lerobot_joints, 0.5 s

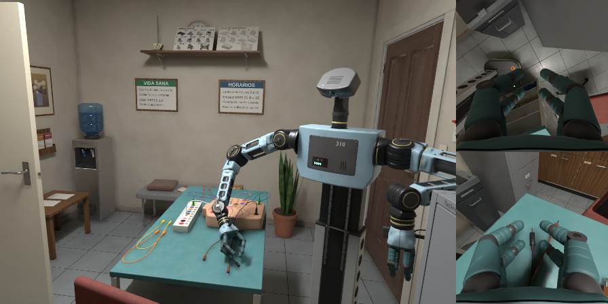R joints 3 70 -51 92 -24 32 150, 389 -260 48, 39 75 -54, 89 -46 0, 23, tips 19 -20 131, 19 20 131, -19 20 131, -19 -20 131. L joints 69 79 -82 127 -104 87 48, 369 318 207, -1 10 -99, 100 1 -1, 24, tips 19 20 131, 19 -20 131, -19 -20 131, -19 20 131. Torso joints 828. Base. Camera 1286 400 693, -77 -61 -19, -63 78 2
{"right_j1.pos": 3.5, "right_j2.pos": 70.1, "right_j3.pos": -50.7, "right_j4.pos": 91.5, "right_j5.pos": -24.1, "right_j6.pos": 32.4, "right_j7.pos": 150.0, "right_grip.pos": 21, "right_thumb_x.pos": 18.8, "right_thumb_y.pos": -19.8, "right_thumb_z.pos": 131.3, "right_index_x.pos": 18.6, "right_index_y.pos": 19.6, "right_index_z.pos": 131.4, "right_middle_x.pos": -18.6, "right_middle_y.pos": 19.6, "right_middle_z.pos": 131.1, "right_ring_x.pos": -18.6, "right_ring_y.pos": -20.0, "right_ring_z.pos": 131.5, "left_j1.pos": 69.2, "left_j2.pos": 79.2, "left_j3.pos": -81.8, "left_j4.pos": 126.6, "left_j5.pos": -104.2, "left_j6.pos": 87.0, "left_j7.pos": 48.4, "left_grip.pos": 21, "left_thumb_x.pos": 18.7, "left_thumb_y.pos": 20.0, "left_thumb_z.pos": 131.2, "left_index_x.pos": 18.6, "left_index_y.pos": -19.7, "left_index_z.pos": 131.0, "left_middle_x.pos": -18.6, "left_middle_y.pos": -19.6, "left_middle_z.pos": 131.5, "left_ring_x.pos": -18.6, "left_ring_y.pos": 20.2, "left_ring_z.pos": 131.3, "t1.pos": 828.3, "forward.pos": 0.0, "left.pos": 0.0, "turn_left.pos": 0.0}

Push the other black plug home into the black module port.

{"right_j1.pos": 2.6, "right_j2.pos": 61.3, "right_j3.pos": -48.1, "right_j4.pos": 80.7, "right_j5.pos": -20.6, "right_j6.pos": 41.9, "right_j7.pos": 141.5, "right_grip.pos": 21, "right_thumb_x.pos": 18.9, "right_thumb_y.pos": -19.7, "right_thumb_z.pos": 131.4, "right_index_x.pos": 18.6, "right_index_y.pos": 19.7, "right_index_z.pos": 131.4, "right_middle_x.pos": -18.6, "right_middle_y.pos": 19.9, "right_middle_z.pos": 131.2, "right_ring_x.pos": -18.6, "right_ring_y.pos": -20.7, "right_ring_z.pos": 131.4, "left_j1.pos": 69.1, "left_j2.pos": 79.2, "left_j3.pos": -81.8, "left_j4.pos": 126.6, "left_j5.pos": -104.2, "left_j6.pos": 87.0, "left_j7.pos": 48.4, "left_grip.pos": 21, "left_thumb_x.pos": 18.7, "left_thumb_y.pos": 20.0, "left_thumb_z.pos": 131.2, "left_index_x.pos": 18.6, "left_index_y.pos": -19.8, "left_index_z.pos": 130.9, "left_middle_x.pos": -18.6, "left_middle_y.pos": -19.6, "left_middle_z.pos": 131.5, "left_ring_x.pos": -18.6, "left_ring_y.pos": 20.1, "left_ring_z.pos": 131.3, "t1.pos": 828.4, "forward.pos": -0.1, "left.pos": -0.1, "turn_left.pos": 0.0}
